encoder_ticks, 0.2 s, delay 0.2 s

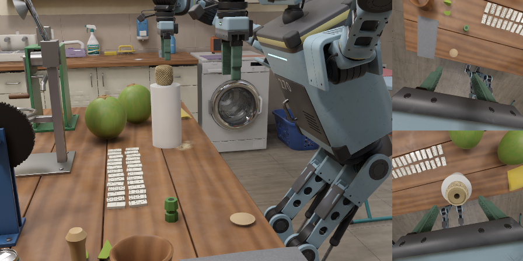R joints 147 35 -98 90 -66 98 -125, 518 -189 1117, 1 1 -100, 0 -100 -1, 94. L joints 14 129 23 96 128 -91 19, 442 427 1145, 0 0 -100, 0 -100 0, 70. Torso joints 397. Camera 691 1343 1292, -17 -94 -29, -98 18 -1
3720,2450,928,3071,1294,3165,621,94,2204,3512,2311,3142,3501,1014,2266,70,397

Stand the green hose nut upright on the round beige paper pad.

3758,2445,951,3054,1327,3214,627,94,2035,3535,2325,3117,3468,1158,2266,70,397
